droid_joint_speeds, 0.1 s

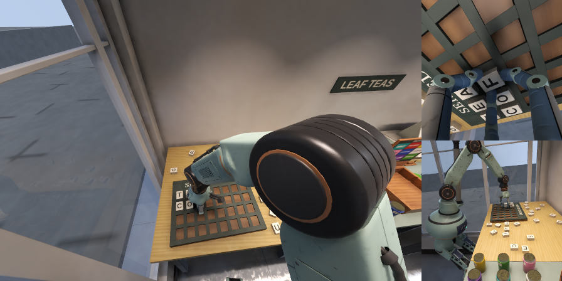R joints -39 25 111 -12 32 -87, 342 303 38, 5 5 -100, -72 69 0, 32, tips 0 -25 147, 20 11 146, -21 12 147. Torso joints 173. Base. Camera 62 220 671, 74 9 -66, 12 -99 0

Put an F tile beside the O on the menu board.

[0.01, -0.03, 0.01, 0.01, 0.01, -0.02, 0.74, 0.000, -0.028, 0.001, 0.025, 0.011, -0.001, -0.023, 0.012, 0.002, 0.000, 0.000, 0.000, 0.00]
